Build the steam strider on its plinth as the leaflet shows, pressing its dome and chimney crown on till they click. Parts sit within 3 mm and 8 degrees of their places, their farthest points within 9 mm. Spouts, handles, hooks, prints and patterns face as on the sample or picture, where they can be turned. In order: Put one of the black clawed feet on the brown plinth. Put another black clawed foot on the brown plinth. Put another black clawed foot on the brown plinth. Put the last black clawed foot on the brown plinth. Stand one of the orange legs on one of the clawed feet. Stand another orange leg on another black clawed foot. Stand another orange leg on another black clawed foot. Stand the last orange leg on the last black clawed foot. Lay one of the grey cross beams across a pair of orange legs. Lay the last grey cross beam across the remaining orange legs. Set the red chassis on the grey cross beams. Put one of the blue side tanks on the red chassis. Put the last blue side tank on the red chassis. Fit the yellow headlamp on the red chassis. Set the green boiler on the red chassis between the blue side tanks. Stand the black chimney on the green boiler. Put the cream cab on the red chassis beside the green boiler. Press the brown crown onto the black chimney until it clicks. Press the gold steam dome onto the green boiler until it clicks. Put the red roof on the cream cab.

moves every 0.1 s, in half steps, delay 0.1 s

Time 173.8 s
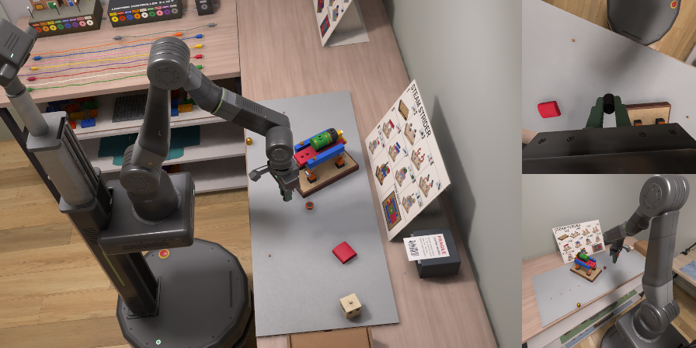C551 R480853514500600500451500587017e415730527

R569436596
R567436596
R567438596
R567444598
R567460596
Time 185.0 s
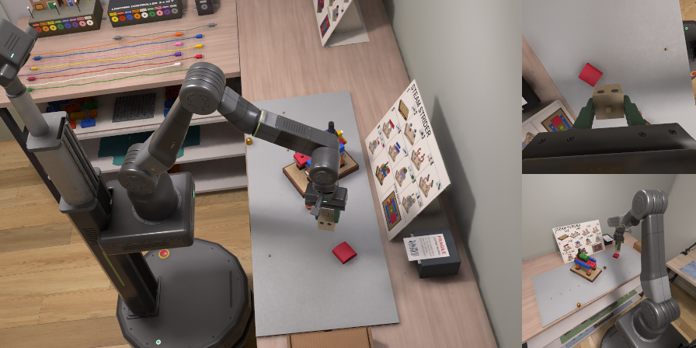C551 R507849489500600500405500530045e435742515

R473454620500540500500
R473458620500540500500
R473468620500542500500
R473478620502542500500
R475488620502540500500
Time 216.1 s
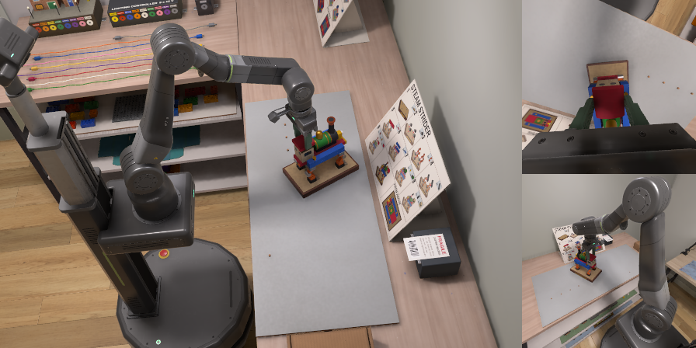C551 R493839552500600500451500587051e415731542

hold
R498498500
hold
R498500498
R496504499
R496506499
R498506500
R500504500
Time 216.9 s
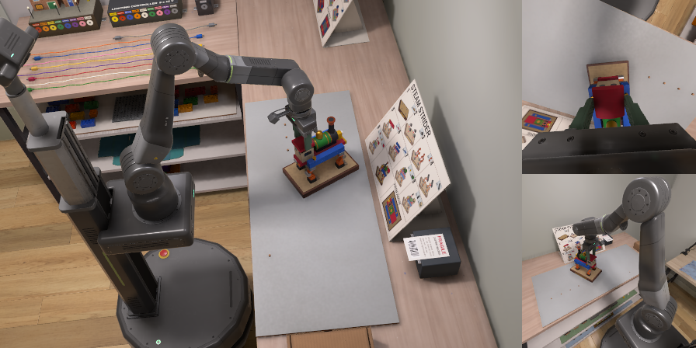C551 R493840552500600500451500587051e415731542

R500504500
R498512500
R496520499
R496516499
hold
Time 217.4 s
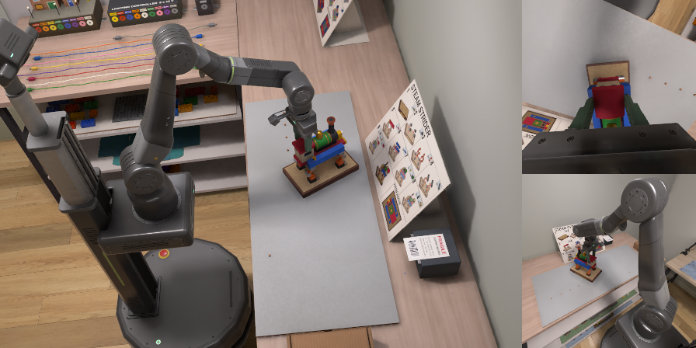C551 R493842552500600500451500587051e417732543

hold
R498506498500500500510
R498500498
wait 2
R496498500
R496496500
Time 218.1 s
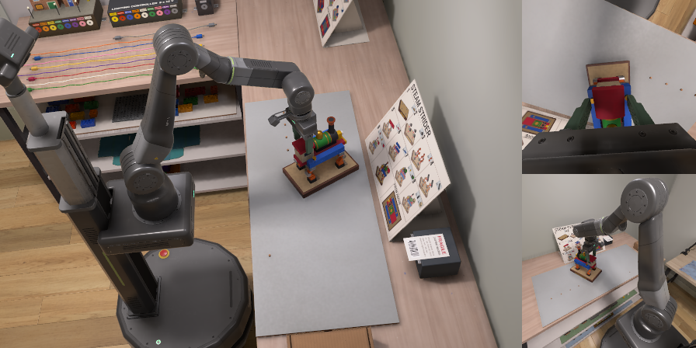C551 R493843552500600500451500587061e417732543

R498492500
R498484498
R492464497
R481448496500500500524
R459438491
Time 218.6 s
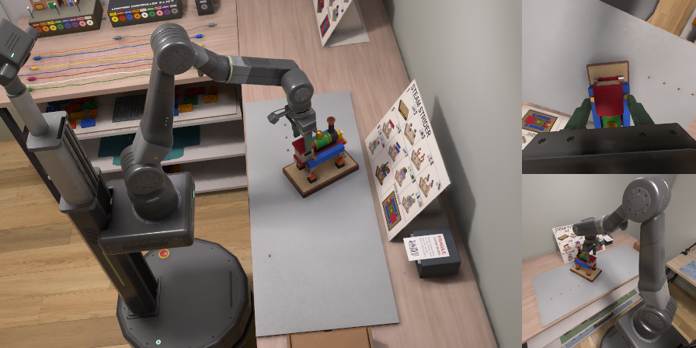C551 R492839552500600500451500587061e414731542

R438434486
R417432482
R407434481
R413438481
R427444483
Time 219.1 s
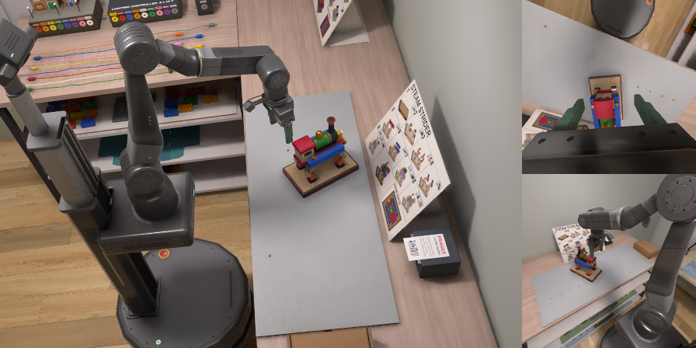C551 R475821548501600500451500587085e392722535

R452462490
R475480495
R492492497
hold
R500500500
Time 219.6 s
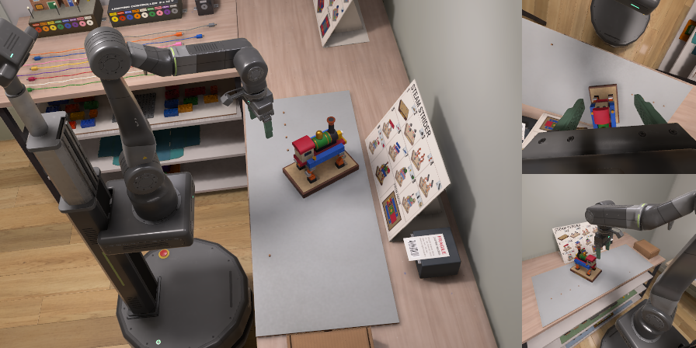C551 R464812546501600500451500587085e378720530

hold
hold
hold
hold
R500500500
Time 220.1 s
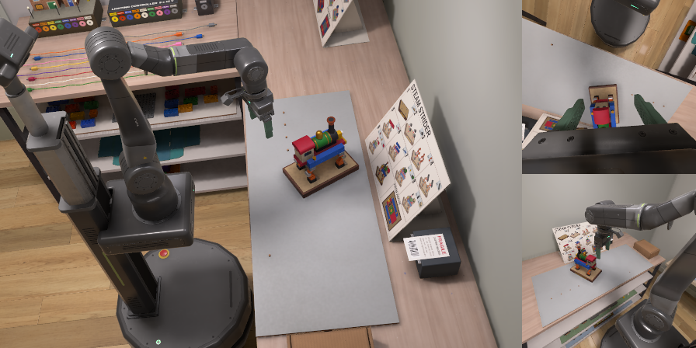C551 R464812546500600500451500587085e379720530

hold
hold
hold
hold
hold
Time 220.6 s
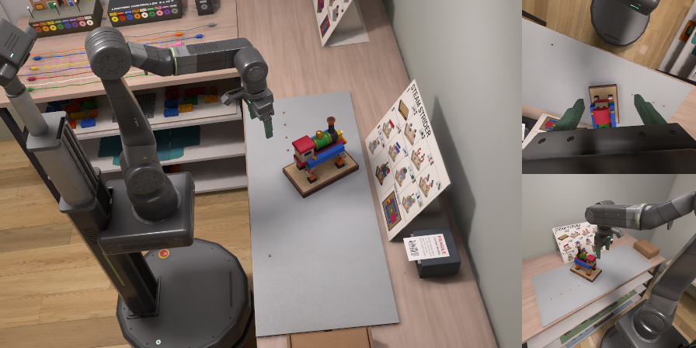C551 R464812546500600500451500587085e379720530

done
